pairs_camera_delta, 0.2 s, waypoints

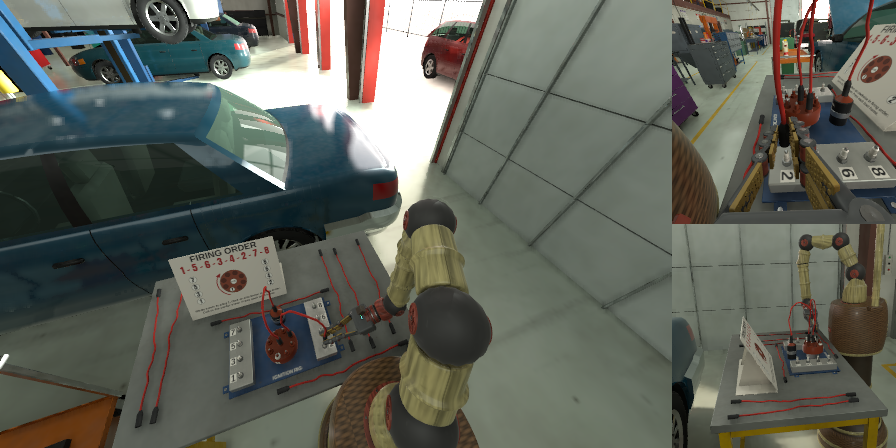R -32 418 827, -88 47 7, -31 -67 67, 17. Base. Camera 1013, 0 -70 -71

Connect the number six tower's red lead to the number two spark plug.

position x=-5 y=+13 z=+13 rotation rx=+0.5 ry=-0.3 rz=+0.3 grip=-16 | base forward=+0 left=+0 turn_left=+0.0
